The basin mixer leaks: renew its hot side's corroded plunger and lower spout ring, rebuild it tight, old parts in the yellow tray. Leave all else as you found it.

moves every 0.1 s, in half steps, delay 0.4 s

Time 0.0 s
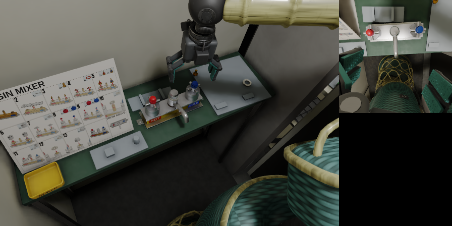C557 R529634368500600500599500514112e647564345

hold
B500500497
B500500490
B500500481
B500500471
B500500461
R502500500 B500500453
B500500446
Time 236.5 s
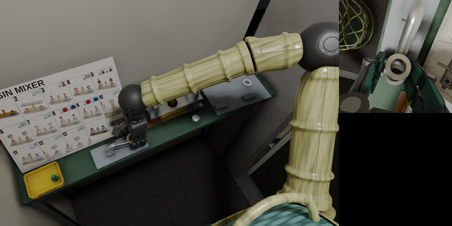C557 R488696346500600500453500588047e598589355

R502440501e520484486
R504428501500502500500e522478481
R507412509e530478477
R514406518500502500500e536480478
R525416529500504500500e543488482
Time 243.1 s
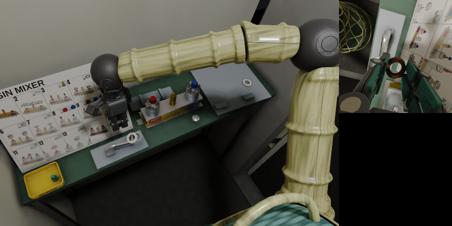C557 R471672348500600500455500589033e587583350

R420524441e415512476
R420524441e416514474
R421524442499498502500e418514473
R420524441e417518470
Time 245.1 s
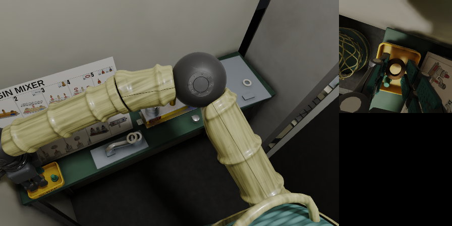C557 R414694306500600500451500587033e525595331

R501506498
hold
hold
R500502500
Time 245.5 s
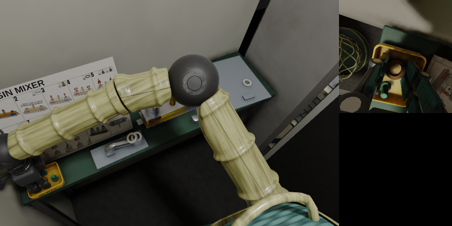C557 R414701306500600500452500587033e523602335

R500500500500498500510
hold
hold
hold
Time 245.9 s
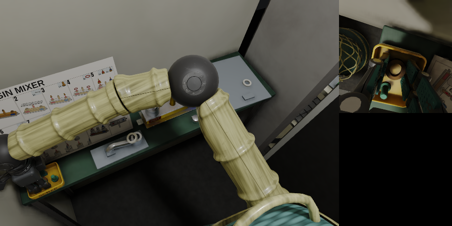C557 R414701306500600500452500588033e523602335

R501496498
R500482500
R504464501
R516454508
R532450517500502500505e540476513
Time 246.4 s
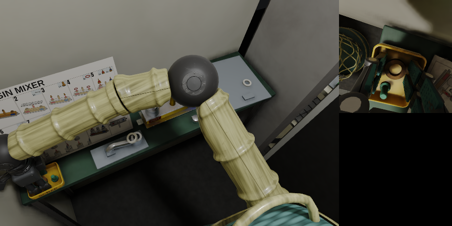C557 R414701306500600500451500587043e523602335

R553456529e559474525
R571468538e573472532
R582478544e581476535
R587486546e585480535
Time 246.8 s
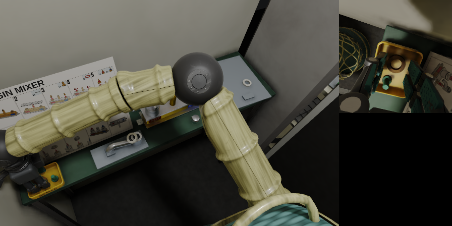C557 R415694307500600500451500587043e526598335

R587490546e586482533
R587490548501500498500e584484528
R588490549504500489500e570482514
R589490547509500482500e553478501
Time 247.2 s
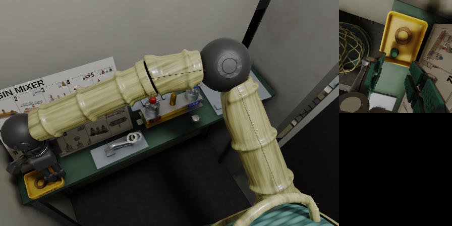C557 R430687315499600500452500588048e542592341

R587490546510500478500e545476494
R587490546510500478500e542476490
R587492546510500478500e540478492
R587494548512500479500e536478490
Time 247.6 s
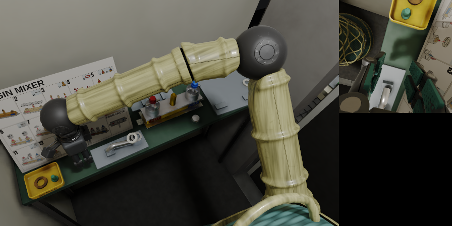C557 R452684327504600502452500588048e563587347

R576506542513500477500e523484490
R562516534510500478500
R537524521506500485500
R514524508
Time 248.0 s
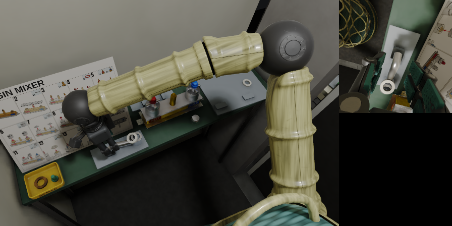C557 R471682337519598510452500588048e573582346

R504516501
hold
hold
hold
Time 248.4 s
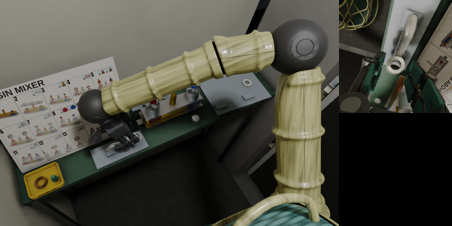C557 R483686343530594516452501588048e574581345

R502510501
R506518502
R506516502
R503510503
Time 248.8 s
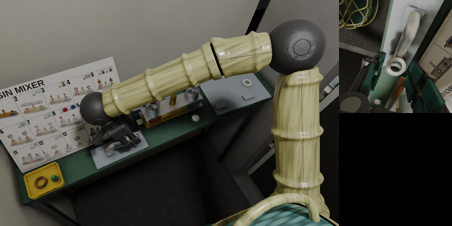C557 R483687343530594516452501588048e574582345

R502506501
R500502500
hold
R500500500500502500485
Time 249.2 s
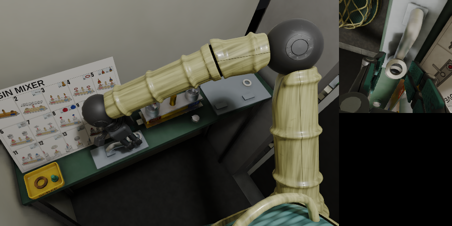C557 R484690344530594516452501588048e574582346

R500500500
hold
hold
hold
